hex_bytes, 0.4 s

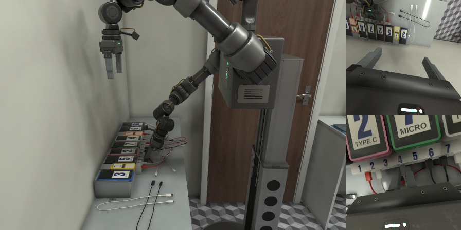R -143 661 1174, -49 87 -1, -2 0 100, 15. L -220 162 919, 0 100 0, -6 0 -100, 110. Base. Camera 1502, 0 34 94, 100 0 0

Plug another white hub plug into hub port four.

88D804855800800800FFF8008008008008008000007FC8007FE
